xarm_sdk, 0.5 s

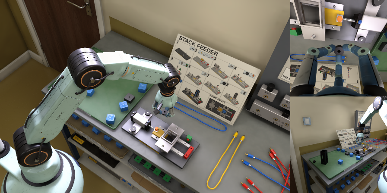R 478 -267 1004, 0 1 -100, 42 91 1, 21, tips 0 -18 146, 17 10 146, -15 9 146. Base. Camera -181 -621 2104, 49 35 -80, 57 -82 -1
arm.set_servo_cartesian([477.5, -266.9, 1003.5, 179.6, 0.0, 155.4])
arm.set_gripper_position(126)
arm.move_thumb(0.0, -18.2, 146.1)
arm.move_index(17.2, 9.6, 146.2)
arm.move_middle(-15.3, 9.0, 146.1)
base.move(0.0, 0.0, 0.0)

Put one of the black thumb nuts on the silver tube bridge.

arm.set_servo_cartesian([457.1, -343.6, 999.2, 180.0, 0.1, 148.0])
arm.set_gripper_position(36)
arm.move_thumb(0.0, -8.2, 141.7)
arm.move_index(3.6, 2.9, 139.6)
arm.move_middle(-2.4, 2.6, 140.0)
